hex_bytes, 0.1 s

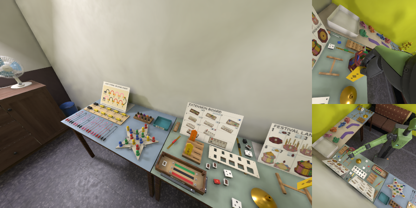R 723 493 186, -7 100 1, 67 5 -74, 0, tips 15 40 124, 24 54 125, 6 54 125, -10 43 55. Base. Camera 1573, 0 58 82, 100 0 0

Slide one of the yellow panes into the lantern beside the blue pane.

7CB9347BC7C484A933FF5800800800800800800800800800800800800800800800
